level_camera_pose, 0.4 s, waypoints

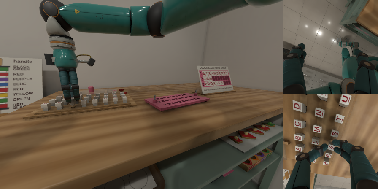R -238 85 313, -1 100 0, 59 1 -81, 12, tips 0 -16 145, 12 12 145, -12 15 146. L -368 -122 -198, 0 100 0, 70 0 72, 126, tips 0 75 145, 12 -74 147, -12 -74 147. Base. Head -46 14. Camera 136, 0 24 97, 100 0 0
R441521328499600500559501419012t500500500i500500500m500500500 L408470200500600500570500572126t500500500i500500500m500500500 B500500500 E500500

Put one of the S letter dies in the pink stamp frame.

R457514334500600500562500422000t500503499i500499500m500495499
